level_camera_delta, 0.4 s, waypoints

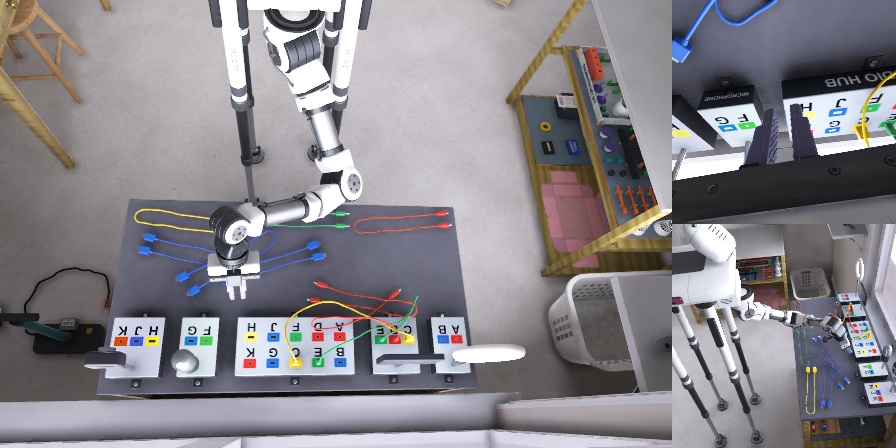R -126 1088 272, 2 91 -42, 99 3 11, 15. Base. Camera 1980, 9 92 39, 99 -10 0

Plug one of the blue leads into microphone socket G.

R460532540503447499500 B500500500
